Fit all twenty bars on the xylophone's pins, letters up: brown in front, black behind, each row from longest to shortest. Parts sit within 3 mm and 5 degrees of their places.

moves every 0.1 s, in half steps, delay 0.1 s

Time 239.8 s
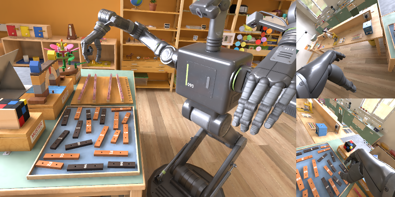C526 R437563476512597477420496440016t515525624i515568625m506543574r490540566l478539559e486542567 L555542336500600500577500564096t515512623i521394624m504394625r487393622l472396602e625551338

R500588440491478491500
R510584418492472494500e443590453
R523578400495468496500e441582438 L501500498
R536564388497464501500e441566425
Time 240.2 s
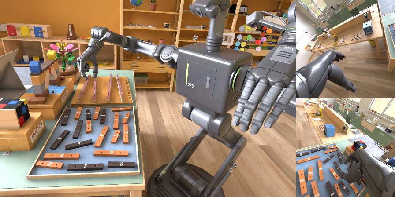C526 R437581463522594474431496427016t515525624i515568625m506543574r490540566l478539559e475561559 L555542336500600500577500564096t515512623i521394624m504394625r487393622l472396602e625552338

R548558381500460504500e441554414
R555548380500458509500e446538410
R563538382503458512500e448524404
R565530392506460516500e455510405
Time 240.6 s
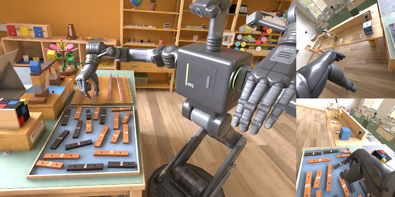C526 R447592439525595481454494411016t515525624i515568625m506543574r490540566l478539559e463569540 L555542336500600500577500564096t515512623i521394624m504394625r487393622l472396602e625552338

R567524401507460519500e461498406
R566518414506462520500e469488412
R562514426506466520500e475482419
R556512438508470521500e480478426
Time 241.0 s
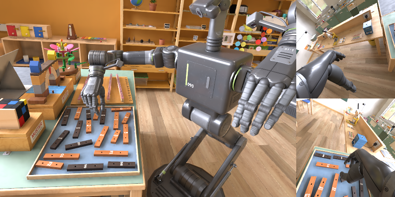C526 R460597420516598492481495402016t515525624i515568625m506543574r490540566l478539559e457568522 L555542336500600500577500564096t515512623i521394624m504394625r487393622l472396602e625551338

R547512449508472520500e485476435
R537508460505476518500e490476446
R528506474505482513500e493482463
R521504484504488511500e496488471
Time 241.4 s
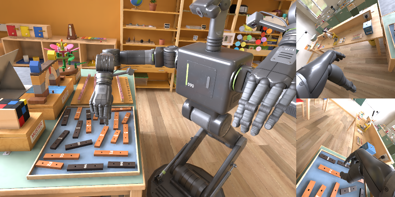C526 R468600410504600499500499400016t515525624i515568625m506543574r490540566l478539559e454563511 L555542336500600500577500564096t515512623i521394624m504394625r487393622l472396602e625551338

R513500491e498492481
hold
hold
hold
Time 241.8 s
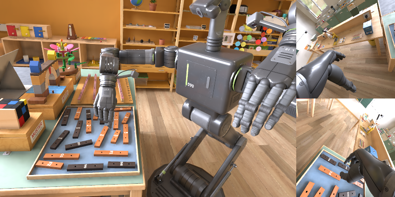C526 R470600408500600500503500400016t515525624i515568625m506543574r490540566l478539559e454562509 L555542336500600500577500564096t515512623i521394624m504394625r487393622l472396602e625551338

hold
R499508502500498500500
R499522502
R499546502
R499566502499500502500
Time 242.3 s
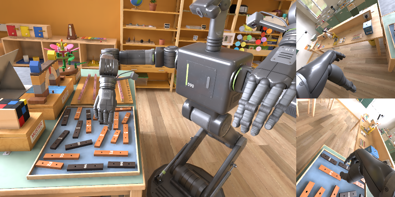C526 R470605408500600500504500400016t515525624i515568625m506543574r490540566l478539559e454564509 L555542336500600500577500564096t515512623i521394624m504394625r487393622l472396602e625551338

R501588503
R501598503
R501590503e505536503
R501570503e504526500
